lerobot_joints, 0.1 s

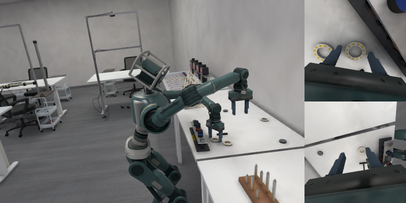R joints 140 40 -129 74 -55 97 115, 500 -315 267, 1 1 -100, -100 3 -1, 55. L joints 91 -9 -95 71 -87 86 -70, 423 -129 20, -1 1 -100, -50 87 1, 72. Torso joints 319. Base. Camera 13 -1384 747, 2 95 -32, 99 -6 -11
{"right_j1.pos": 139.6, "right_j2.pos": 40.5, "right_j3.pos": -129.1, "right_j4.pos": 74.0, "right_j5.pos": -54.9, "right_j6.pos": 97.0, "right_j7.pos": 114.6, "right_grip.pos": 50, "left_j1.pos": 91.3, "left_j2.pos": -9.0, "left_j3.pos": -94.8, "left_j4.pos": 71.3, "left_j5.pos": -86.8, "left_j6.pos": 86.0, "left_j7.pos": -70.0, "left_grip.pos": 65, "t1.pos": 319.2, "forward.pos": 0.0, "left.pos": 0.0, "turn_left.pos": 0.0}

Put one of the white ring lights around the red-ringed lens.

{"right_j1.pos": 139.6, "right_j2.pos": 40.5, "right_j3.pos": -129.1, "right_j4.pos": 74.0, "right_j5.pos": -54.9, "right_j6.pos": 97.0, "right_j7.pos": 114.6, "right_grip.pos": 50, "left_j1.pos": 90.9, "left_j2.pos": -9.0, "left_j3.pos": -95.1, "left_j4.pos": 71.3, "left_j5.pos": -87.2, "left_j6.pos": 85.6, "left_j7.pos": -70.0, "left_grip.pos": 65, "t1.pos": 319.3, "forward.pos": -0.1, "left.pos": -0.1, "turn_left.pos": 0.0}
